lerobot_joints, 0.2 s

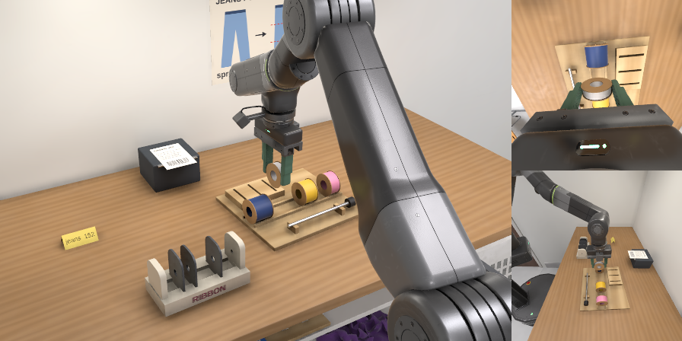R joints 43 61 53 0 66 -103, 498 -504 116, 1 0 -100, 86 -51 1, 55. Torso joints 481. Camera 60 507 737, 38 -79 -49, -90 -44 1
{"j1.pos": 43.4, "j2.pos": 61.0, "j3.pos": 53.0, "j4.pos": 0.1, "j5.pos": 65.6, "j6.pos": -103.1, "grip.pos": 50, "t1.pos": 480.7}

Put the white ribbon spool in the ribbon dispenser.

{"j1.pos": 40.5, "j2.pos": 56.1, "j3.pos": 57.7, "j4.pos": -0.2, "j5.pos": 65.9, "j6.pos": -100.1, "grip.pos": 41, "t1.pos": 480.7}
